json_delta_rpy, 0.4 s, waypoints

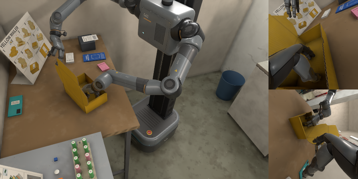R 598 -358 967, 66 6 -75, -5 100 3, 96, tips 17 -12 122, 29 106 123, 6 107 124, -13 40 67. L 536 -75 818, 1 -1 -100, -43 90 -1, 61, tips 16 -6 123, 27 -84 125, 6 -84 124, -13 -40 65. Base. Camera 909 672 1743, -48 -49 -72, -75 66 5

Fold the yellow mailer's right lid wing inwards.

{"right": {"position": {"x": 46.3, "y": -4.0, "z": 3.8}, "rotation": {"roll": 0.8, "pitch": -3.4, "yaw": 0.3}, "thumb": {"thumb_x": 0.1, "thumb_y": -0.1, "thumb_z": 0.0}, "index": {"index_x": 0.5, "index_y": 0.0, "index_z": 0.2}, "middle": {"middle_x": 0.0, "middle_y": -0.9, "middle_z": 0.2}, "ring": {"ring_x": 0.2, "ring_y": 0.0, "ring_z": -0.1}}, "left": {"position": {"x": -0.6, "y": 2.3, "z": -12.9}, "rotation": {"roll": -0.6, "pitch": 0.0, "yaw": 0.1}, "grip": 0.60, "thumb": {"thumb_x": 0.6, "thumb_y": -3.5, "thumb_z": 1.0}, "index": {"index_x": -0.2, "index_y": 0.4, "index_z": 0.0}, "middle": {"middle_x": 0.0, "middle_y": -0.6, "middle_z": 1.1}, "ring": {"ring_x": -0.1, "ring_y": -0.1, "ring_z": -0.5}}}
